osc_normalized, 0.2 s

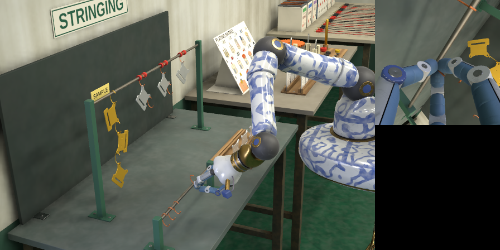R 421 451 111, 77 -3 -64, 64 -4 77, 0, tips 0 -8 146, 7 4 147, -7 4 146. Base. Camera -136 1674 855, 40 -83 -38, -91 -42 -4

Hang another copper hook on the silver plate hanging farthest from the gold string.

[0.097, -0.277, 0.104, 0.022, -0.056, -0.097, 1.00, 0.000, 0.000, 0.000, 0.000, 0.000, 0.000, 0.000, 0.000, 0.000, 0.000, 0.000, 0.000]
